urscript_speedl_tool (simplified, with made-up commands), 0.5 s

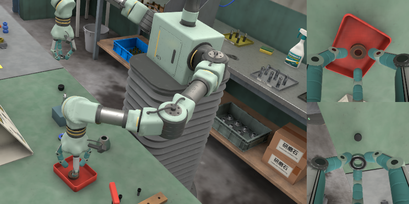R -285 697 1329, 0 100 0, -100 0 4, 26, tips 0 -20 147, 19 10 146, -18 10 146. L -121 826 802, 1 100 0, 27 0 -96, 43, tips 0 30 146, 26 -15 146, -25 -15 146. Base. Camera 874, 10 54 83, 98 -18 0

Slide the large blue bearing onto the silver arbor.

right: speedl(in_tool([0.000, 0.000, 0.000, 0.00, 0.00, 0.00]), a=5)
right: rq_move(235)
right: set_thumb([0.000, 0.000, 0.000])
right: set_index([0.000, 0.000, 0.000])
right: set_middle([0.000, 0.000, 0.000])
left: speedl(in_tool([-0.023, -0.176, -0.061, 0.00, 0.00, 0.15]), a=5)
left: rq_move(173)
left: set_thumb([0.000, 0.002, 0.000])
left: set_index([0.000, 0.000, 0.000])
left: set_middle([0.000, 0.000, 0.000])
set_base([0.000, 0.000, 0.000])
